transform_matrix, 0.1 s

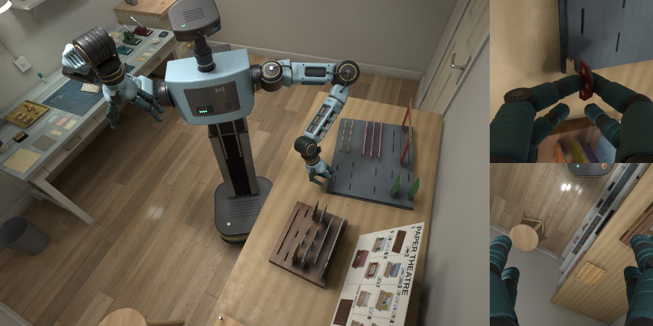R 367 -184 630, 0 0 -100, 0 100 0, 112, tips 19 -66 131, 19 66 131, -19 66 131, -19 -66 131. L 327 408 91, 16 36 -92, 38 84 40, 0, tips 19 18 132, 19 3 125, -19 -10 131, -19 22 131. Base. Camera 998 146 1162, -61 -5 -79, 8 99 -13
right matrix: -1.000 0.000 -0.001 0.367 0.000 1.000 0.001 -0.184 0.001 0.001 -1.000 0.630; gripper: 0.112; thumb: 0.019 -0.066 0.131; index: 0.019 0.066 0.131; middle: -0.019 0.066 0.131; ring: -0.019 -0.066 0.131
left matrix: -0.912 0.377 0.163 0.327 0.410 0.838 0.360 0.408 -0.001 0.395 -0.918 0.091; gripper: 0.000; thumb: 0.019 0.018 0.132; index: 0.019 0.003 0.125; middle: -0.019 -0.010 0.131; ring: -0.019 0.022 0.131
base: 0.000 0.000 0.000

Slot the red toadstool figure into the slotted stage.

right matrix: -1.000 0.000 -0.003 0.367 0.000 1.000 0.002 -0.185 0.003 0.002 -1.000 0.630
left matrix: -0.895 0.407 0.183 0.362 0.446 0.820 0.359 0.347 -0.005 0.403 -0.915 0.107; thumb: 0.019 0.016 0.131; index: 0.019 0.006 0.123
